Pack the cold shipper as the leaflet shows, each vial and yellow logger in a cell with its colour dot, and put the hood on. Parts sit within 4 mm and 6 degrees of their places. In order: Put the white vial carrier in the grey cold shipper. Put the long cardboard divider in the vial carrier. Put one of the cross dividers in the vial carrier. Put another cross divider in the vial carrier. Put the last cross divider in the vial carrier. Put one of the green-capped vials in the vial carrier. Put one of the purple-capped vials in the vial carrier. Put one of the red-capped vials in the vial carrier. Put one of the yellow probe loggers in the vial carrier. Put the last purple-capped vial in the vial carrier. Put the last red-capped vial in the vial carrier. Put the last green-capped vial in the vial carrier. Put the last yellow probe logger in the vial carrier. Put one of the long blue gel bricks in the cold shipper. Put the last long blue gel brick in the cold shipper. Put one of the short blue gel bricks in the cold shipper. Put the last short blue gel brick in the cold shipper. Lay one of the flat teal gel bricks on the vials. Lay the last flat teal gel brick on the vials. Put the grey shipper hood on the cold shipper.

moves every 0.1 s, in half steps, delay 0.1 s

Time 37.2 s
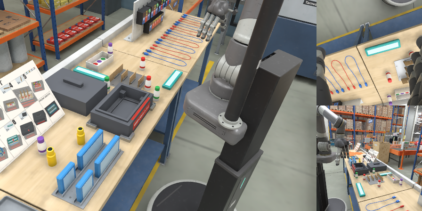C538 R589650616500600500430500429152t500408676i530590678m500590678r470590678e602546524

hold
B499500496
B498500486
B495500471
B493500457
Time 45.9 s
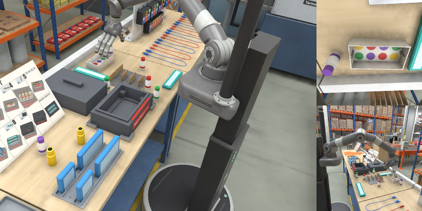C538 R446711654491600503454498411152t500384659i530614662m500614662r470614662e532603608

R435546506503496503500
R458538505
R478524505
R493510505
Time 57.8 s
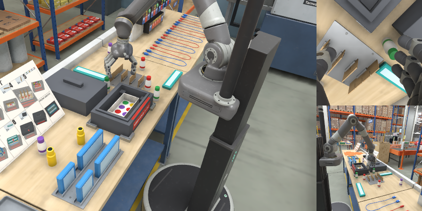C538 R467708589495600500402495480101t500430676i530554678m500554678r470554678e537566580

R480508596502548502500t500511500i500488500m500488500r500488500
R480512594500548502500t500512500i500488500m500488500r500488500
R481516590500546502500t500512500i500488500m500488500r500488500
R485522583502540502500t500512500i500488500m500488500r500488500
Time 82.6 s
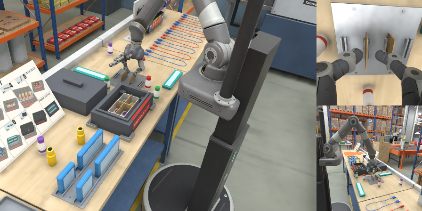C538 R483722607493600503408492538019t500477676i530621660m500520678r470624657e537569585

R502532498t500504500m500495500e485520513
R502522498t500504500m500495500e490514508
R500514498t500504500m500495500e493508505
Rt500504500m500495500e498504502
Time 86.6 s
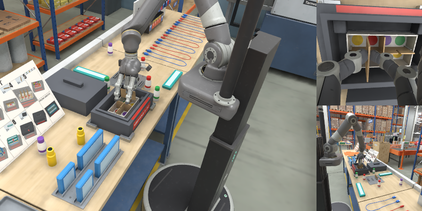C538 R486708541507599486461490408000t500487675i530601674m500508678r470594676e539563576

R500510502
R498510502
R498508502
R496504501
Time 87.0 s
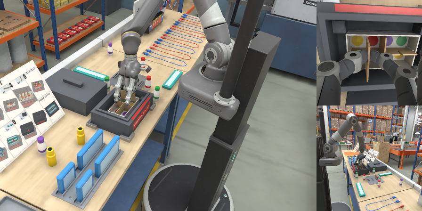C538 R486710541507599486461490409000t500487675i530601674m500508678r470594676e538564577

R495504503
R498506502
R500510500
R502510498501500504500
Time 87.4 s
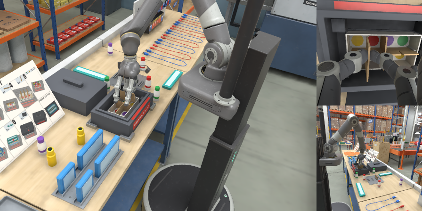C538 R485711542507599486461490408000t500487675i530601674m500508678r470594676e536565577

R505508497502500509500
R509508498504500511500
R509508498506500510500
R507510497504500509500
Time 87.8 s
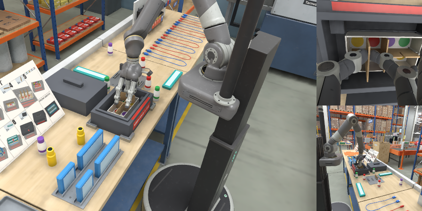C538 R487713542501599488462490408000t500487675i530601674m500508678r470594676e536564575

R505510497502500509500
R504510499501500506500
R502510500497500503500
R500510500493500503500
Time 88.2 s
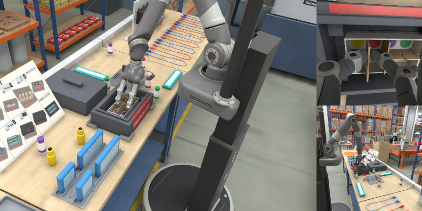C538 R487716541495599489462488408000t500487675i530601674m500508678r470594676e536562572

R502510502493500503500
R502510502493500503500
R502510502493500503500
R500512502495500503500
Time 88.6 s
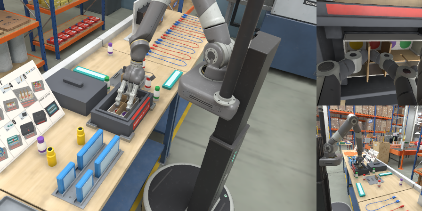C538 R487718541494599484462483409000t500487675i530601674m500508678r470594676e536564576

R500512502
R500512500
hold
hold
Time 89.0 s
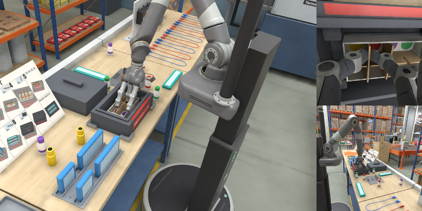C538 R487720541493598483463481409000t500487675i530601674m500508678r470594676e535566577

hold
hold
hold
R500502500t500507497i500506497m500488495
Rt500503499i500503499m500495498
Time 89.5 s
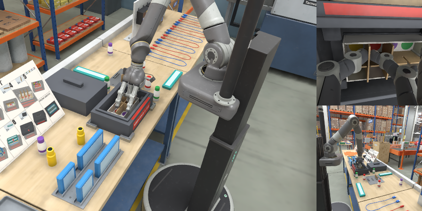C538 R487720541493598483463481409000t500487675i530601674m500508678r470594676e534566577

Rt500499500i500499500m500501500
R500498500t500498500i500497502m500502500
Rt500497500m500503500
R502494500t500496500m500503500
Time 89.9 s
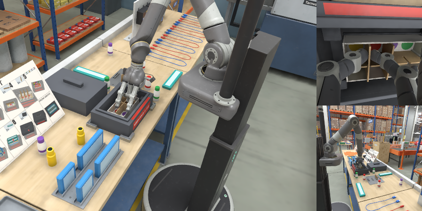C538 R487720541493598483463481409001t500486676i530600675m500510679r470594676e534566577

R502478500t500489500i500510494m500512499r500513494
R500458502i500512492m500513500r500517491
R497436514500508498500i500518487r500521488
R492426533501520496500i500512491m500505500r500518488
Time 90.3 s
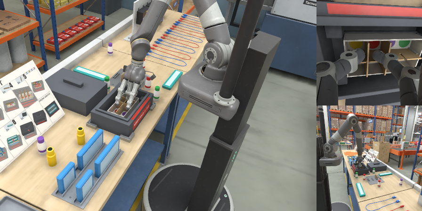C538 R487715542493598483463482409017t500478676i530606672m500519678r470604672e539564577

R484444562501540494500t500498500i500509493r500513491
R478472587502556492500r500509493
R475496601502564490500i500505496
R474510603502564490500i500512490r500502498
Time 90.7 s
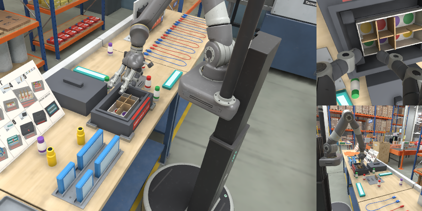C538 R484704557492599487433485427026t500474676i530614666m500524678r470623659e550558577

R475516601504564493500
R477520601505564495500i500509492
R477522599505562497500i500503497r500503497
R477522599505564497500
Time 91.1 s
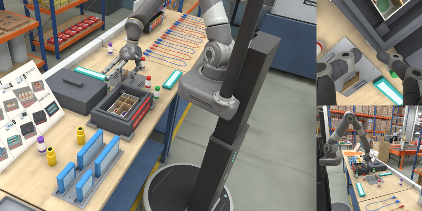C538 R478707580493599493406491468026t500474676i530624657m500524678r470622660e545563581

R475522601507564497500
R475522599506562499500
R479524590504556499500e473530518
R483526576504548501500e475530519
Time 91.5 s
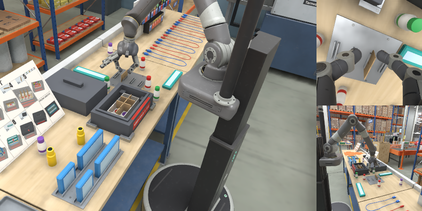C538 R473712599493600498401493510026t500474676i530625657m500524678r470622659e539567583

R487526555506534501500e476524513
R491524531504520501500e480518508
R495516513502510500500
hold
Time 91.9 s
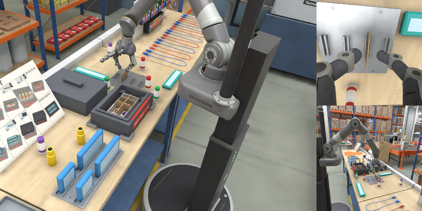C538 R471718612493600502407493536026t500474676i530625657m500524678r470622659e535573587

hold
hold
hold
hold
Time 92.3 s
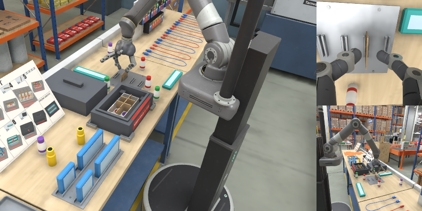C538 R470718613493600503408493538026t500474676i530625657m500524678r470622659e534573587

R500512500t500505500m500496500r500502498
R500522498
R498532498m500496500
R498534498t500505500m500495500r500503497
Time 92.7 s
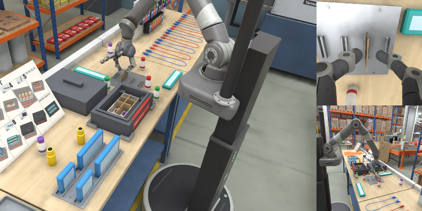C538 R470721612493600503408493538021t500477676i530625657m500521678r470622660e533575588

R500528498t500505500
R502520500m500495500
Rt500505500m500495500
Rt500504500m500495500
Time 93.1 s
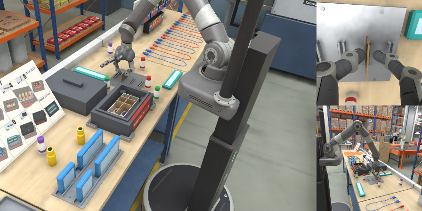C538 R470727612493600503408493538011t500482676i530625657m500517678r470621660e530578589

Rt500504500m500495500
Rt500504500m500495500
Rt500504500m500495500
Rt500505500m500495500
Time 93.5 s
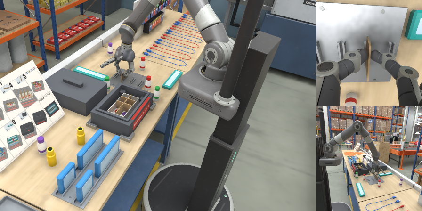C538 R470727612493600503408493538001t500486676i530625657m500511678r470621660e530579589

Rt500502499i500499501m500495498r500503497
R500498500t500505497i500493506m500490495r500499500
R500482500t500508495m500485492r500496504
R500462498i500492506m500487493r500493505
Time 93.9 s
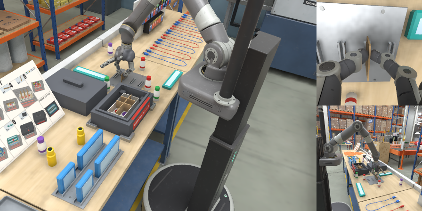C538 R470727612493600503408493538000t500487676i530623658m500509678r470620662e530578589

R501436488500506502500t500510496i500492506m500486494r500494504
R502420474500514502500i500492506r500493505
R500418447500528500500i500492505r500492505
R498428418500542500500i500492505r500492505
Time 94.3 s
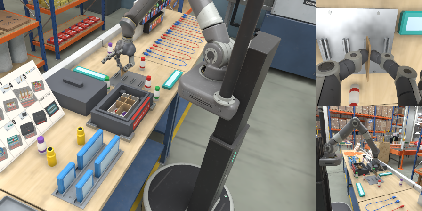C538 R470714609492600503410491542000t500488675i530613666m500509678r470612667e535570583

R499444399498550502500i500492505
R502458392497556503500i500492505r500494503
R503470388497558503500i500492505r500495503
R500480385498560502500i500493503r500495503
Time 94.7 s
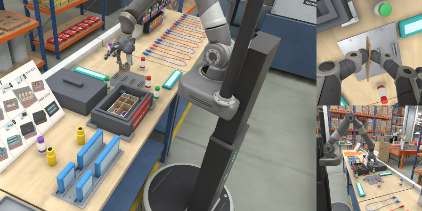C538 R471701589492600505432490572000t500488675i530604672m500509678r470604672e538558564

R500486383498560502500r500495502
R500490383499560504500i500497501r500498501
R502492384499560506500i500497501r500499500
R502494384497560505500r500498501
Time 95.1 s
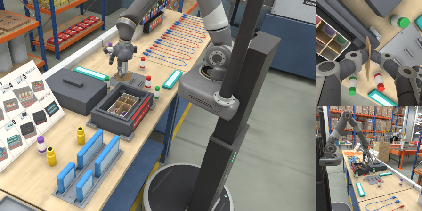C538 R471697560492599509477490597000t500488675i530597675m500509678r470598675e539552542

R500498385497560505500
R499506387499558506500e496502444
R500518400499550506500e487508450
R502528420497542505500e478512454
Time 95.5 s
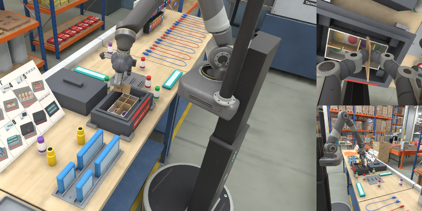C538 R471697537492599511517491598000t500488675i530595676m500509678r470596676e539552532

R499534451497526503500e475514468
R499532477500512502500e475514482
R501518494
R500504500500502500500
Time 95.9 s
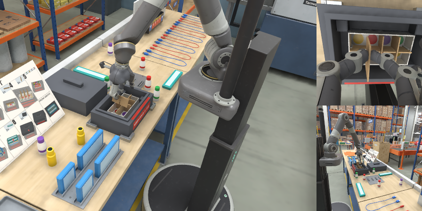C538 R471704525491599512538492592000t500488675i530595676m500509678r470596676e533555524

hold
R500500500
R502502500
R502504498502500498500
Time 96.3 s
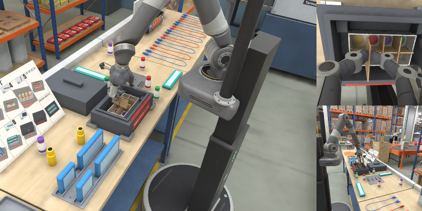C538 R471705525492599512539492592000t500488675i530595676m500509678r470596676e533555524

R500508498507500497500
R498510498507500497500
R498512498
R500512500
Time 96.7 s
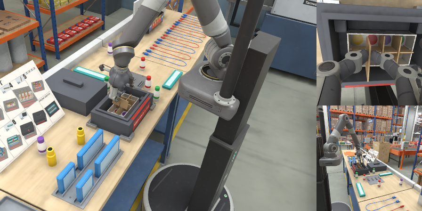C538 R471706525493599515539488592000t500488675i530595676m500509678r470596676e531556521

R500510502
R500510500
R502510498
R504508499
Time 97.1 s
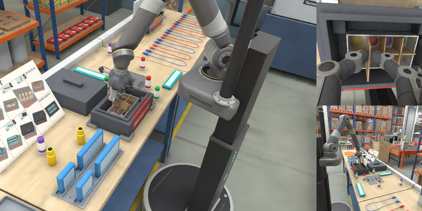C538 R471709525493599516539488591000t500488675i530595676m500509678r470596676e529558520

R504506499
R504504499
R504506499
R502508498
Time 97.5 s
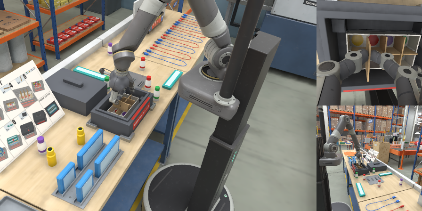C538 R472710524493599516539488591000t500488675i530595676m500509678r470596676e528558520

R500510500500500498500
R495510503497500493500
R493508503496500491500
R491508504494500488500
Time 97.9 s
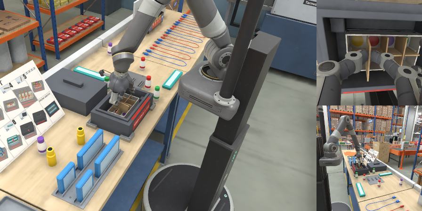C538 R472712525496599515538488592000t500488675i530595676m500509678r470596676e525560521

R493508503494500488500
R495510503496500491500
R496510501497500493500
R498510502501500496500
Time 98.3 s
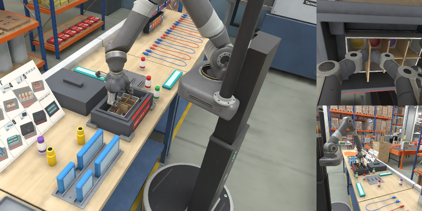C538 R470715525504599512537488592000t500488675i530595676m500509678r470596676e520563525

R498510500504500499500
R500512498506500499500
R500510498507500497500
R500510498
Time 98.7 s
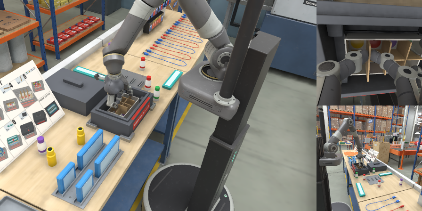C538 R470717525506599515537484591000t500488675i530595676m500509678r470596676e518565521

R500512498504500499500
R500512500
R500510500
R500508500
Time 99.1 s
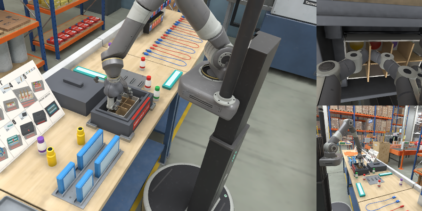C538 R470720525507598517537481591000t500488675i530595676m500509678r470596676e516567519

hold
hold
hold
R502502502t500504499m500492497
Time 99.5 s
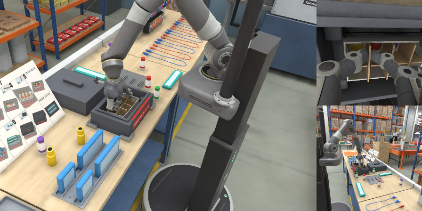C538 R470720525507598517537481591000t500488675i530595676m500509678r470596676e516568519

R502502502500502500500t500499500m500499500
R500500500t500499500m500501500
Rt500497500m500503500
R500498500t500496499m500504499
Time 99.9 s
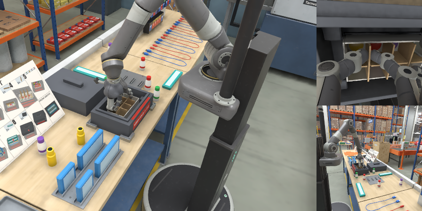C538 R470720525507598517538481591001t500486676i530595676m500511678r470596676e516568519

R500492500t500494500i500509496m500506500r500508496
R500478500t500496500i500519490m500505500r500517490
R502464500i500520489r500517490
R502452500i500518488r500516489
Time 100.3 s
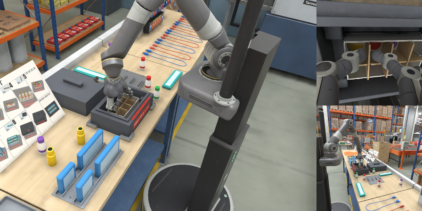C538 R470718525507598517538481591010t500482675i530602673m500515678r470602673e517566520

R500450500i500513490r500514489
R500470500i500509492r500511491
R500490502i500506495
Rr500504497
